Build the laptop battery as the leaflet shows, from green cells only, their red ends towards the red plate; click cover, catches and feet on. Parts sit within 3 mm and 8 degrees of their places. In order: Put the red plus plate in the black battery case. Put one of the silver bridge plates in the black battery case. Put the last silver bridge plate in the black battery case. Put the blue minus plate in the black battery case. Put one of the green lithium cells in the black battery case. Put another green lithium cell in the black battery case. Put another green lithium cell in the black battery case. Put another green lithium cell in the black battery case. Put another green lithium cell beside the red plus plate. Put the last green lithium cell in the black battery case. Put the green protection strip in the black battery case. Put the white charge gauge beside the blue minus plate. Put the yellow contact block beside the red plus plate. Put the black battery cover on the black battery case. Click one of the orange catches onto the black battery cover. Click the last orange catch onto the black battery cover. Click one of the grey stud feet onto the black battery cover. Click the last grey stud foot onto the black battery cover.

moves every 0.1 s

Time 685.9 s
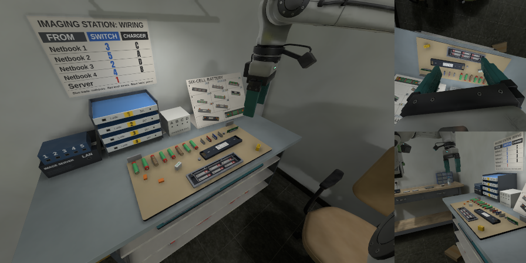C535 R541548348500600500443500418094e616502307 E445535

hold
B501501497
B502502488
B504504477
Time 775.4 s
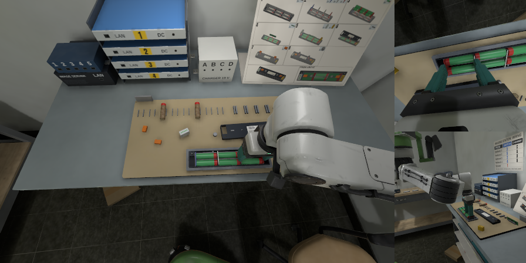C565 R542611281501600500400501497065e616551238 E518565

hold
R500500500500500500505
hold
hold
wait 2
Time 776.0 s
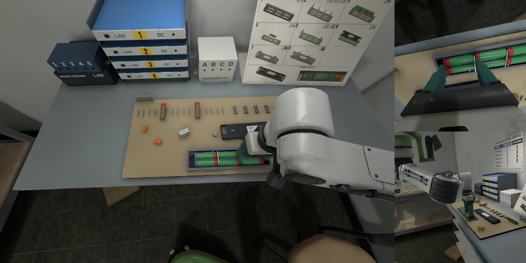C565 R542611281501600500400501497070e616551238 E518565

hold
R500497500
R500493500
R500492500
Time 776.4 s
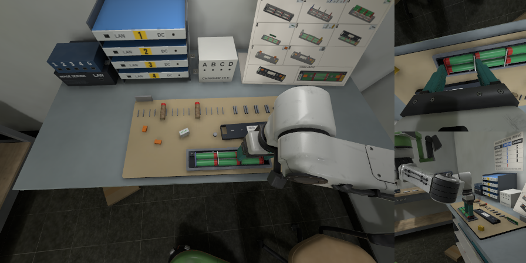C565 R542610281501600500400501497070e616550238 E518565

hold
R500499499
hold
hold
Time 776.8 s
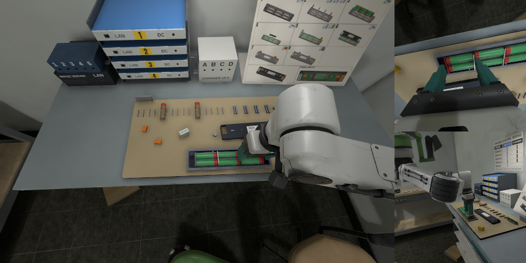C565 R542609281501600500400501497070e616549238 E518565

R503493503500504500460
R508487508500509500460
R517487517500515500460e504491497
R524491524500520500500e505492495
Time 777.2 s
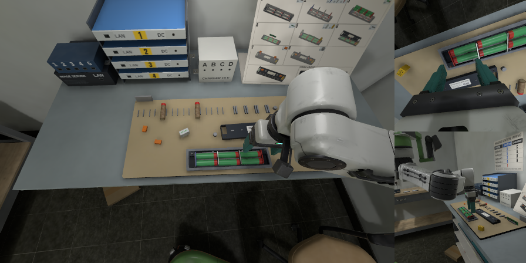C565 R547604286501600500401501514066e617547237 E518565

R528495528500524500500e504496495
R530498530500527500460e502501496
R530500530500529500462e501501498
R529500529501529500500
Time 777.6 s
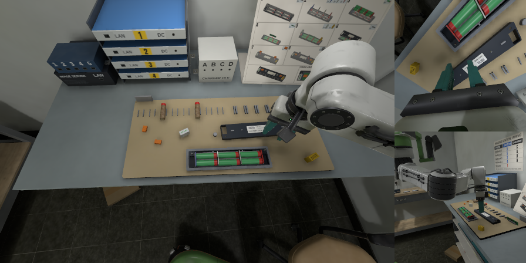C565 R559604298500600499414501552030e618547236 E518565

R528500528501529500500
R527500527500529500500
R527500528500529500500
R528499529501529500500e496500507
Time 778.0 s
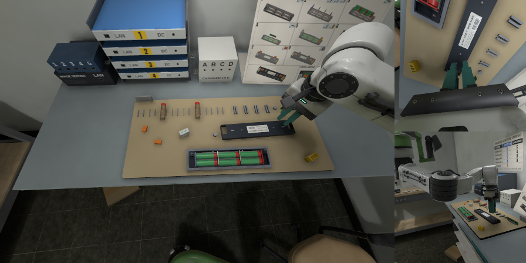C565 R571604310500600499444500583015e617548237 E518565

R529499529501529499500e496496509
R530500530501528499500
R530501530501526500500
R528502528500523500500
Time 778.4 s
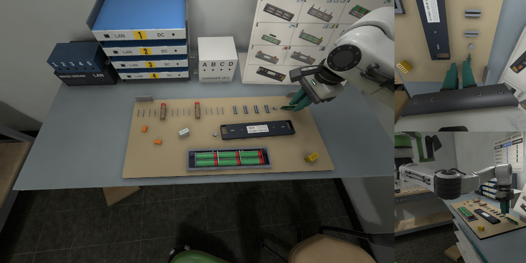C565 R584604323499600500481500598015e614547241 E518565

R521506522500518500500
R513510514501512499500
R507508506501506499500
hold
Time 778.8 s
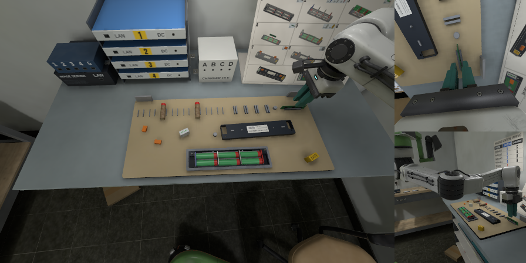C565 R589607328500600500497500600015e611549245 E518565

hold
hold
hold
R500505500
R499511500e499503500
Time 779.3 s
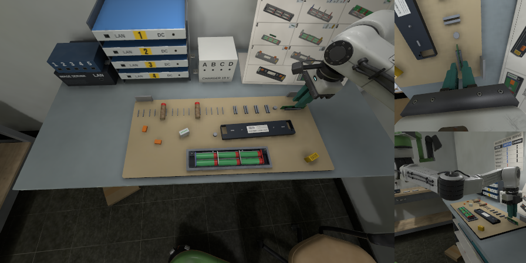C565 R589609328500600500496500600015e611550245 E518565

R499514500e498505501
R500512500e498505500
R500508500
hold
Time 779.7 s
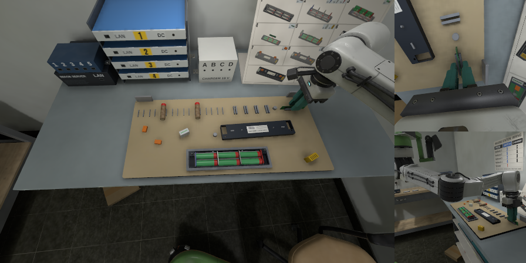C565 R589613328500600500496500600015e611552245 E518565

hold
hold
R500499500500500500485
hold
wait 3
